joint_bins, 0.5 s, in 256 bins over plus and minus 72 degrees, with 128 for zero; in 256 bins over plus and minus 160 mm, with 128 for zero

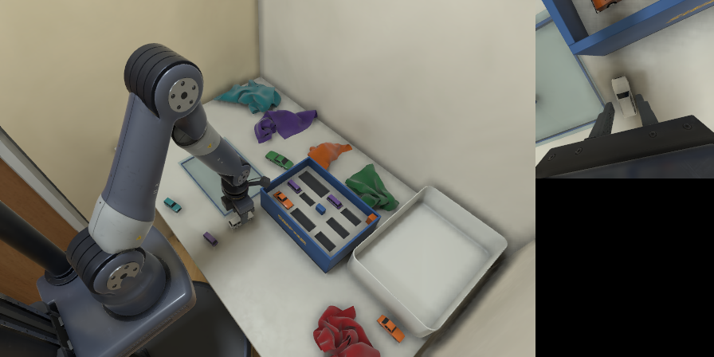R joints -8 44 112 0 24 14, 396 49 842, 0 0 -100, -10 -100 0, 40. Torso joints 547. Base. Camera 150 -399 1690, 38 47 -80, 78 -63 -1

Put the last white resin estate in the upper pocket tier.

128 134 127 128 123 128 93 128 128 128 128
